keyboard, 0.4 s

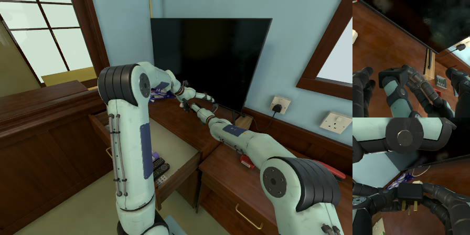R 132 460 747, -27 16 95, 77 62 11, 43, tips 0 -35 176, 15 30 178, -15 30 178. L 141 433 741, 67 67 33, 74 -55 -38, 152, tips 0 85 177, 15 -91 178, -15 -91 178. Camera 790, 0 58 81, 100 0 0

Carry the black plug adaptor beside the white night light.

R> x15 L> a31 r27 s11 j1
